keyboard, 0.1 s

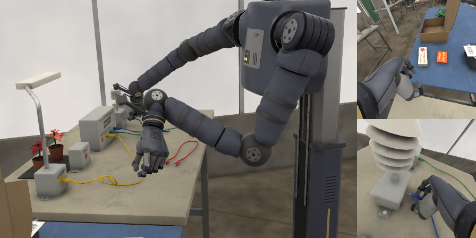R -255 542 1970, -30 95 7, 23 0 97, 2, tips 18 34 106, 18 57 108, 7 45 62, -10 43 56, -22 42 50. L -130 437 1036, -40 90 -15, -36 0 93, 13, tips 17 -28 106, 17 -67 108, 7 -44 74, -10 -40 66, -21 -40 59. Base. Camera 571, -1 27 96, 100 4 0

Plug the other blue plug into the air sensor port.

R> a3 w1 x2 L> x1
